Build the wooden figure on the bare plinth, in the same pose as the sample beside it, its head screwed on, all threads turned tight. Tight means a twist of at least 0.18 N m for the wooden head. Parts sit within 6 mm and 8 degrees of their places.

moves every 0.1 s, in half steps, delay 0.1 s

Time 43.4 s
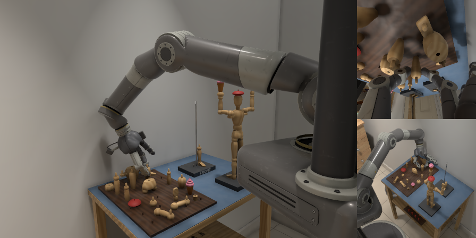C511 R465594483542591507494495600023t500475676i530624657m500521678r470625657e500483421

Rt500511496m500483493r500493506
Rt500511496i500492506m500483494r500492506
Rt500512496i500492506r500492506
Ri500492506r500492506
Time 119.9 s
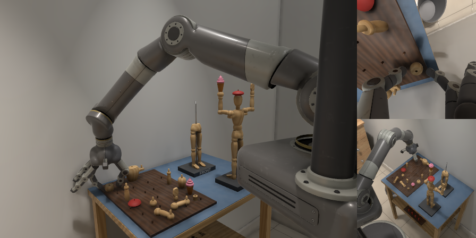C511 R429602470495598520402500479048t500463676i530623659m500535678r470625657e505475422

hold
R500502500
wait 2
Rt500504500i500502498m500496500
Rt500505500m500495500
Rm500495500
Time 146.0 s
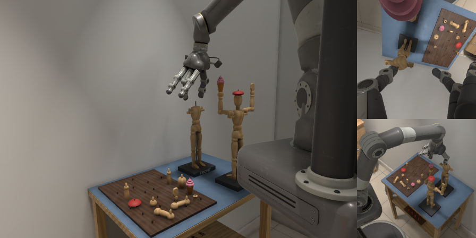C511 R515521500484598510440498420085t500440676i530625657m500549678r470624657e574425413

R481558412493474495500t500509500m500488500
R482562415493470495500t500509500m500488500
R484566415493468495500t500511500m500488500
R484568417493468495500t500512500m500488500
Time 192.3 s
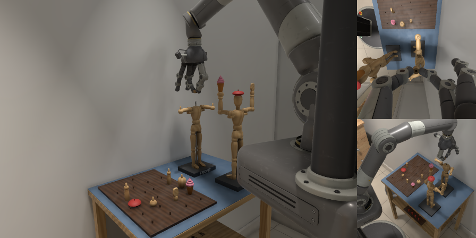C511 R518516516501600502441499581012t500480676i530595677m500516678r470595677e558433424

R502528522502498501500
R503514514t500505498i500501499m500492497r500501499
R502506507t500503499i500505497m500495498r500505497
Ri500509495r500509495
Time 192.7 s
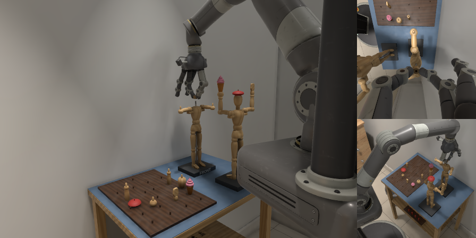C511 R519521520500600502440498580012t500480676i530595676m500516678r470595676e558437429

Ri500511494r500511494
Ri500510495r500510495
hold
Ri500504498r500504498
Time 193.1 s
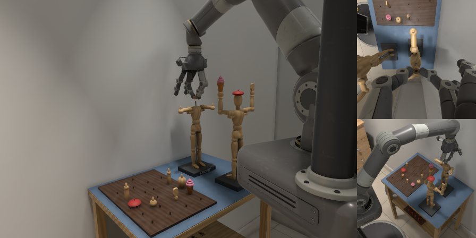C511 R519521520500600503440498580013t500480676i530607670m500516678r470607670e558437429

R502502501
R502506501
R503508499i500501499r500501499
R501508498
R500508500
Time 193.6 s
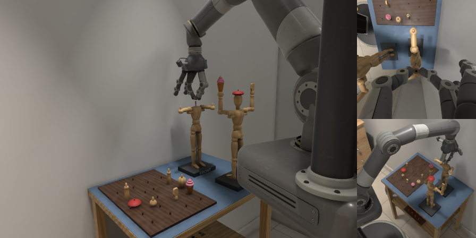C511 R519522520500600503440498580013t500480676i530609669m500516678r470609669e558437429

R500508500
R500510500
R500510500
R500514500
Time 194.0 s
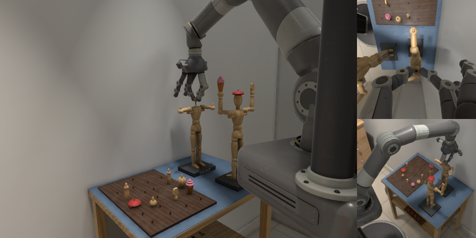C511 R519524520500600503440498580013t500480676i530610668m500516678r470610668e558437429

R500518500
R500516500
R502512501
R503510499
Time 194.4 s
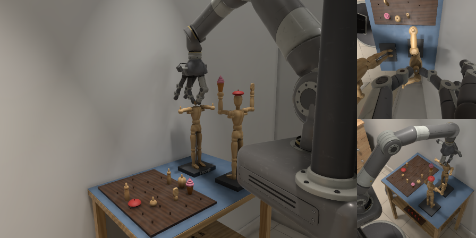C511 R519527520500600502440498580013t500480676i530610668m500516678r470610668e557438430

R500508500
hold
R500500500
hold
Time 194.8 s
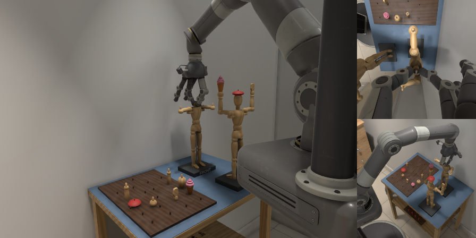C511 R519529520500600502440498580013t500480676i530610668m500516678r470610668e557438430

hold
R500500500
hold
Rt500502499m500496498
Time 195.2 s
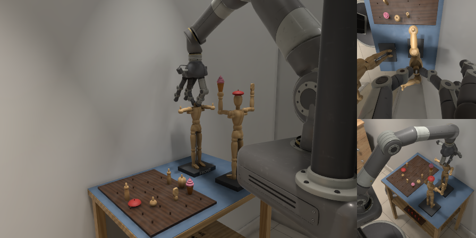C511 R519529520500600503440498580013t500480676i530610668m500516678r470610668e557438430

Rt500501500m500499500
Rt500499500m500501500
Rt500498500m500502500
Rt500496500m500503500
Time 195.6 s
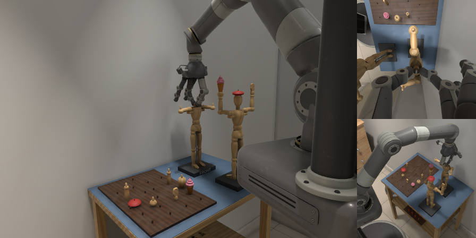C511 R519529520500600503440498580014t500480676i530610668m500517678r470610668e557438430

Rt500495500m500504500
Rt500488500i500507495m500512500r500507495
Rt500488500i500511492m500514500r500511492
Ri500511492r500512491
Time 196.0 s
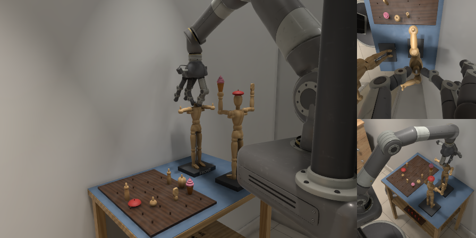C511 R519529520500600503440498580024t500475676i530610668m500522678r470611668e557438430

Ri500509493m500506500r500509493
hold
Ri500504497r500503497
R501498498
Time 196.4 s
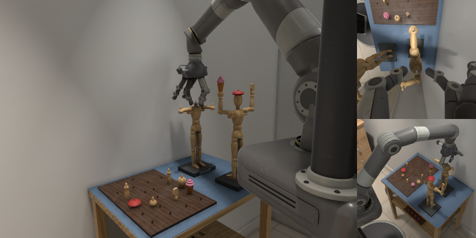C511 R519529520500600503440498580044t500465676i530622659m500533678r470623658e557438430

R497488490500498500500
R491476479500494500500
R480464461500490500500
R469460446500486500500
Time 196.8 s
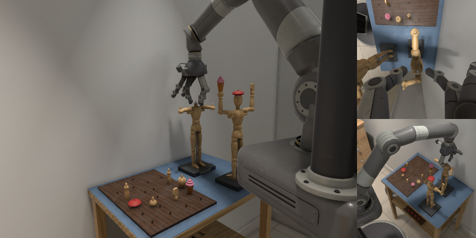C511 R518527518500600503438498579045t500465676i530625657m500533678r470624657e558436428

R455468430498480499500
R447484419498476499500
R446504416498474499500
R451520414498470499500
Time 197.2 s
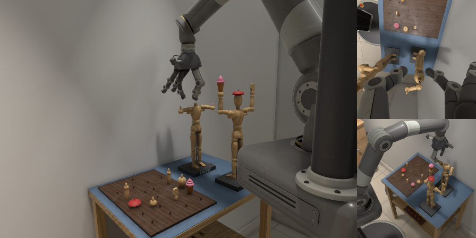C511 R509520504500600502428498569045t500465676i530625657m500533678r470624657e558430418

R459536415498468499500
R466548417498468499500
R477560423498468499500
R487572431497466501500
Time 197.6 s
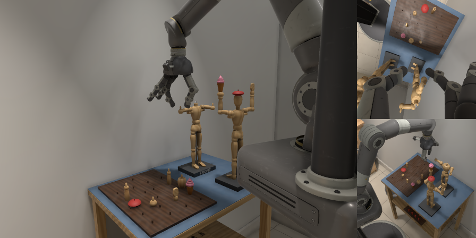C511 R500528485500600502413499550045t500465676i530625657m500533678r470624657e558426410

R498584446497466501500
R507590458498466499500
R511596470500468500500
R512598479499468502500
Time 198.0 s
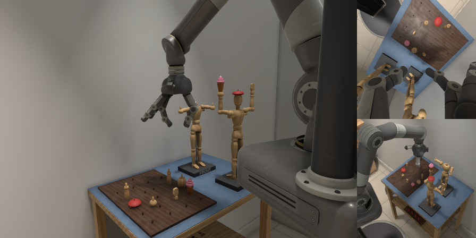C511 R499545472500600501403500526045t500465676i530625657m500533678r470624657e557426410

R512600490500470500500
R512598496500474500500
R507592498500476500500
R504582501500480500500
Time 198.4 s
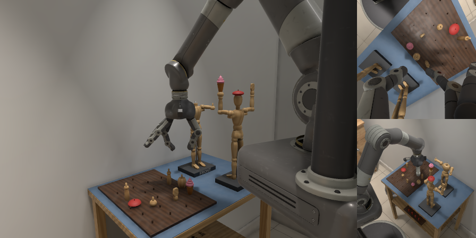C511 R501567469500600500400500503045t500465676i530625657m500533678r470624657e554431419

R500570504500486500500
R497558503500490500500
R497544503502492501500
R497530503502494501500
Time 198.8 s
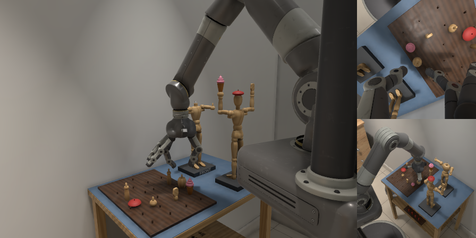C511 R501584470501600499400501491045t500465676i530625657m500533678r470624657e549439428

R497516501
R498508499
hold
R500500500
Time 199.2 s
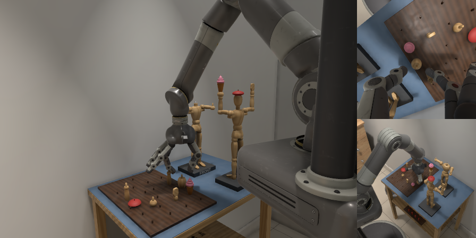C511 R501588470500600500401500488045t500465676i530625657m500533678r470624657e547442430

hold
hold
R500510500
R500520500
R500528500
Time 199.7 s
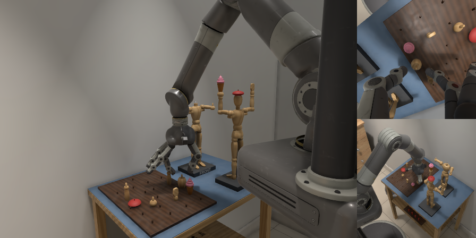C511 R501590470500600500401500488045t500465676i530625657m500533678r470624657e547442431

R500532500499500502500
R500532500
R502528501500500500500
R500522500
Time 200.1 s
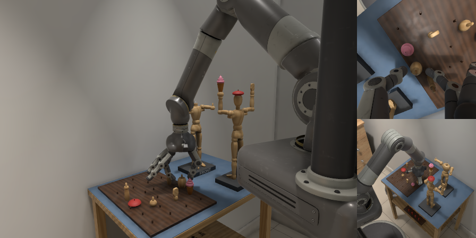C511 R501597470500600500401500488045t500465676i530625657m500533678r470624657e545446434

R500514500
R500508500
hold
hold
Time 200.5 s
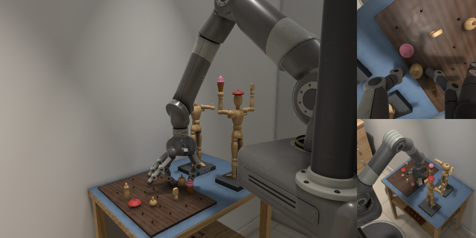C511 R501599470500600500401500488045t500465676i530625657m500533678r470624657e543448435

R500500500
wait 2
Rt500505500m500495500
Rm500494500
Rt500506500
Rt500505500m500494500
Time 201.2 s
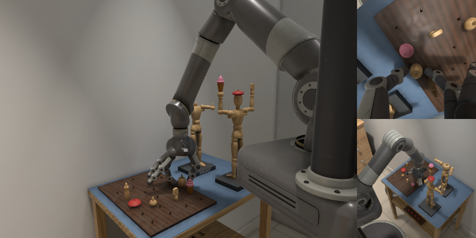C511 R501600470500600500401500488036t500469676i530625657m500528678r470624657e543448436

Rt500505500m500494500
Rt500505500m500494500
Rt500503499m500495498r500500501
Rt500507497i500496503m500488495r500497503
Rt500511496i500492507m500482493r500493506
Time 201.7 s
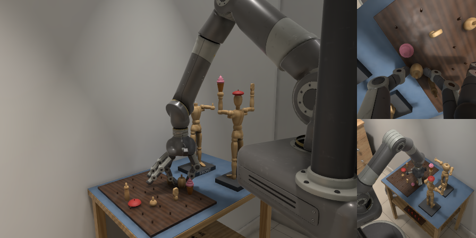C511 R501599470500600500401500488031t500472677i530625657m500526679r470625657e543448435

Rt500512496i500492507r500493506
Rt500513496i500492506m500483494r500492506
Rt500512496i500492506r500492506
Ri500492505r500492506
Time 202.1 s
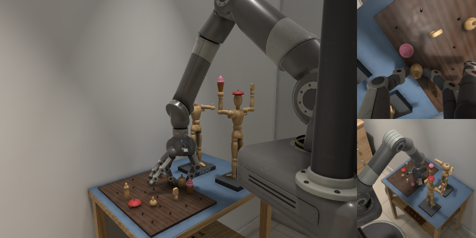C511 R501600470500600500401500488029t500472676i530617664m500525678r470618663e543448436

Ri500492505r500492505
Ri500492505r500492505
R500496500i500492505r500492505
R500484500i500492504r500492505
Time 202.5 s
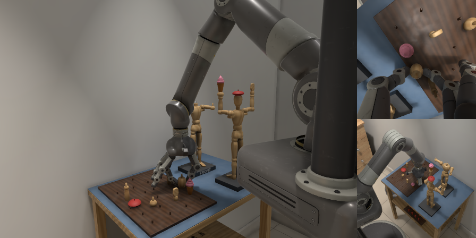C511 R501600470500600500401500488029t500473676i530607670m500525678r470608669e543448436

R500466500500498500500r500492505
R501442503500494500500
R504422508500488500500i500496502
R507408511498484499500
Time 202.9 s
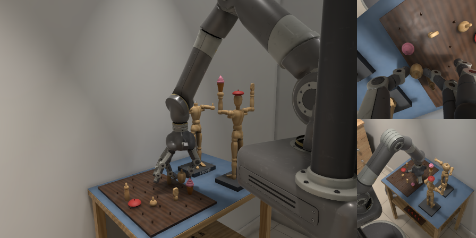C511 R501592471500600500401500486029t500473676i530599674m500525678r470599675e546444432

R507402515498482499500
R506398519500478500500
R506398519501476498500
R509398522499474497500
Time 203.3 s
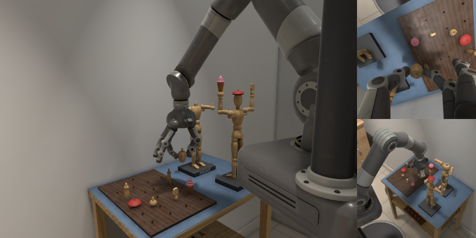C511 R502571474499600500404500472029t500473676i530596676m500525678r470598676e556434425

R509400527498472499500
R510402529498472499500
R512402532501470498500
R513404539501470498500
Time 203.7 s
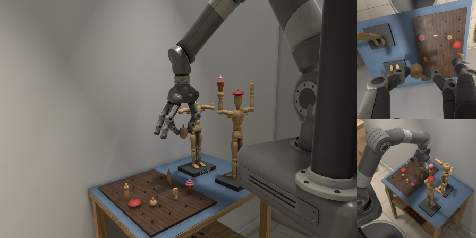C511 R504549479500600500412500453029t500473676i530596676m500525678r470598676e562428418

R515408546498472499500
R518414556498472499500
R523422564501472498500
R524432573501474498500
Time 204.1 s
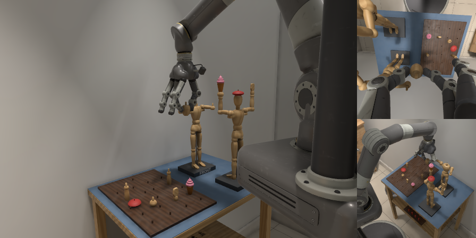C511 R507528489500600500425500434029t500473676i530596676m500525678r470598676e566427416

R528442581500478500500
R530462581500480500500
R529480577501484498500
R525500567501488498500
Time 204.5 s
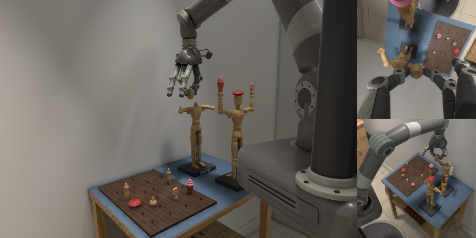C511 R513515505500600501438501421029t500473676i530596676m500525678r470598676e567431423

R520514554500490500500
R516516542500494500500
R512510530503496499500
R506506517
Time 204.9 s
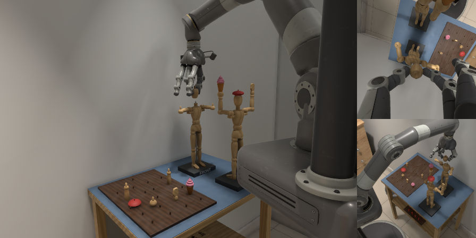C511 R518517518501600500444500417029t500473676i530596676m500525678r470598676e567437432

R502502507
R501502503
hold
hold
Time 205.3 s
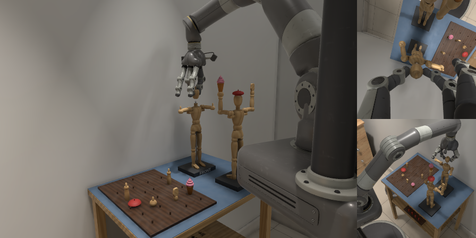C511 R519518520501600501445502416029t500473676i530596676m500525678r470598676e567439434

hold
R500502500499500502500
R500506500
R500508500
R501508498
